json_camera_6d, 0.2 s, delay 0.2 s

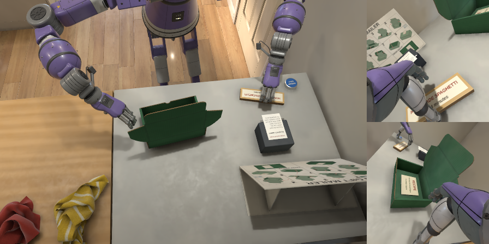R -244 -22 999, -1 45 89, 94 30 -14, 96, tips 15 -12 123, 21 106 124, 4 106 125, -12 107 121. L 355 -141 1160, 0 45 89, 18 -88 44, 82, tips 15 1 124, 21 -95 125, 4 -95 125, -12 -96 122. Base. Camera 1030, -1 -46 -89
{"right": {"position": [-0.244, -0.022, 0.999], "rotation": [0.333, -0.839, 0.430, 0.943, 0.300, -0.145], "gripper": 0.096, "thumb": [0.015, -0.012, 0.123], "index": [0.021, 0.106, 0.124], "middle": [0.004, 0.106, 0.125], "ring": [-0.012, 0.107, 0.121]}, "left": {"position": [0.355, -0.141, 1.160], "rotation": [-0.984, -0.159, 0.080, 0.178, -0.878, 0.444], "gripper": 0.082, "thumb": [0.015, 0.001, 0.124], "index": [0.021, -0.095, 0.125], "middle": [0.004, -0.095, 0.125], "ring": [-0.012, -0.096, 0.122]}, "base": [0.000, 0.000, 0.000]}

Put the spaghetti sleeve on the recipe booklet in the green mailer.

{"right": {"position": [-0.244, -0.022, 0.999], "rotation": [0.333, -0.839, 0.430, 0.943, 0.300, -0.145], "gripper": 0.096, "thumb": [0.015, -0.012, 0.123], "index": [0.021, 0.105, 0.124], "middle": [0.004, 0.106, 0.125], "ring": [-0.012, 0.106, 0.121]}, "left": {"position": [0.358, -0.127, 1.192], "rotation": [-0.988, -0.136, 0.069, 0.152, -0.882, 0.446], "gripper": 0.081, "thumb": [0.015, 0.001, 0.124], "index": [0.021, -0.095, 0.125], "middle": [0.004, -0.095, 0.125], "ring": [-0.012, -0.096, 0.122]}, "base": [0.000, 0.000, 0.000]}
